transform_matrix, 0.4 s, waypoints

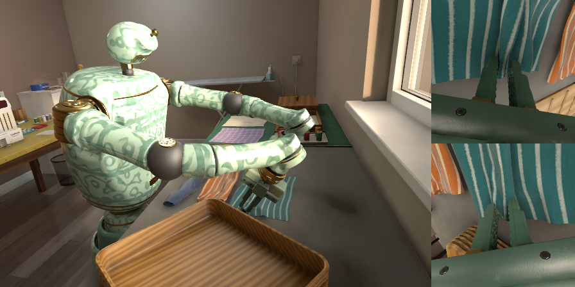R 545 -130 24, -54 7 -84, 84 -2 -54, 15. L 575 98 23, -48 -1 -88, -87 11 48, 14. Base. Camera 718 -804 454, -33 89 -33, 94 32 -8
right matrix: 0.054 0.842 -0.537 0.545 0.997 -0.017 0.074 -0.130 0.053 -0.539 -0.840 0.024; gripper: 0.015
left matrix: -0.096 -0.872 -0.480 0.575 -0.994 0.113 -0.008 0.098 0.062 0.476 -0.877 0.023; gripper: 0.014
base: 0.000 0.000 0.000

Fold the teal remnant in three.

right matrix: 0.052 0.849 -0.526 0.543 0.997 -0.018 0.070 -0.130 0.050 -0.528 -0.848 0.027
left matrix: -0.088 -0.873 -0.480 0.572 -0.994 0.107 -0.012 0.099 0.062 0.476 -0.877 0.027
base: 0.000 0.000 -0.001
